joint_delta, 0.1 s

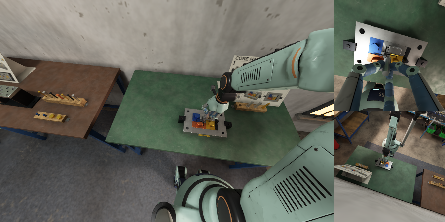R joints -4 9 127 -2 34 110, 364 24 962, 4 -1 -100, -25 -97 0, 8, tips 0 -20 147, 7 4 145, -6 4 146. Torso joints 274. Base. Camera 38 220 1506, 49 7 -87, 15 -99 0

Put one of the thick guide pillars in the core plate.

R407471546479487610492t500518491i484488487m516485487
